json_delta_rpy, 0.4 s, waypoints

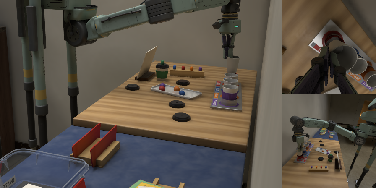R 816 205 134, 8 -8 -99, 70 -70 11, 1. Base. Camera 917 -1405 445, -28 91 -30, 95 30 3

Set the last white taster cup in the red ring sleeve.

{"arm": {"position": {"x": 0.7, "y": 0.0, "z": -31.7}, "rotation": {"roll": 0.1, "pitch": 0.0, "yaw": -0.2}, "grip": 0.00}, "base": {"forward": -0.4, "left": -0.3, "turn_left": 0.0}}
